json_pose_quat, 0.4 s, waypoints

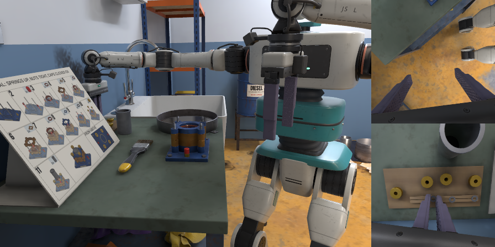R 381 -688 29, 0 0 -100, 94 35 0, 14. L 443 66 144, 0 0 -100, -100 1 0, 106. Base. Camera 1064 267 331, -77 -58 -27, -59 80 -2
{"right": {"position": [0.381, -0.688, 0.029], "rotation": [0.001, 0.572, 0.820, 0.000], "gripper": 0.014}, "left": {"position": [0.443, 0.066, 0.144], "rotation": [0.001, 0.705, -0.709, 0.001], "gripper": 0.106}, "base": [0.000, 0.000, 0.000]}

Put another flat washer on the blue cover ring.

{"right": {"position": [0.381, -0.688, 0.069], "rotation": [0.001, 0.565, 0.825, -0.001], "gripper": 0.000}, "left": {"position": [0.442, 0.066, 0.144], "rotation": [0.000, 0.700, -0.714, 0.000]}}
